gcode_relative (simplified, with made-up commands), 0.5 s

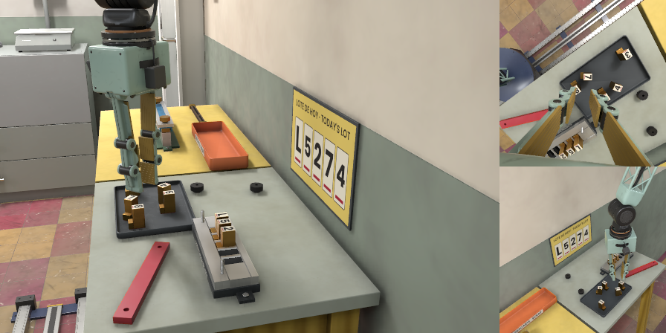R 582 -364 104, -1 -1 -100, 73 -69 0, 32. Camera -301 -327 443, 90 -25 -35, -27 -96 0

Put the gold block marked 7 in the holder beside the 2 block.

G91 G1 X23.5 Y18.1 Z-19.1 A0.2 B0.1 C6.4 S32.2
